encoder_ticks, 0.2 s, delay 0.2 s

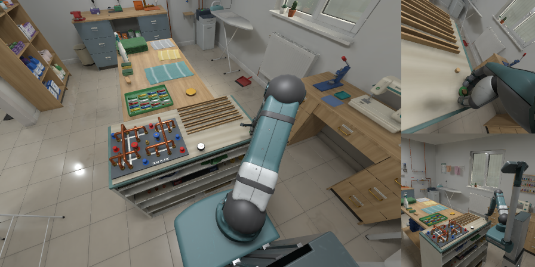R joints 44 46 108 -11 0, 480 -388 28, 0 0 -100, 72 -70 0, 24, tips 15 27 125, 24 68 125, 6 65 126. Torso joints 727. Base. Head -21 51. Camera 11 146 792, 58 -22 -78, -35 -94 0
2551,2571,3279,1921,2047,24,15,27,125,24,68,125,6,65,126,727,0,0,2048,1813,2632

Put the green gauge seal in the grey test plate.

2551,2577,3276,1918,2048,20,15,27,124,24,60,125,6,64,125,727,0,0,2048,1813,2632
